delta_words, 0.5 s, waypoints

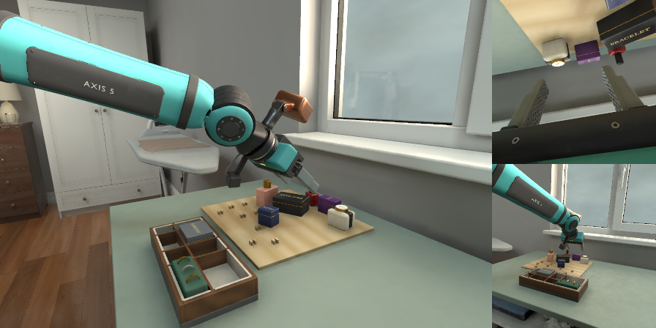R 111 172 557, 63 67 40, -54 0 84, 70. Camera 297, -1 23 97, 100 3 0

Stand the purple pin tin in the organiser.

R right 95 down 38 away 91 ccw 2
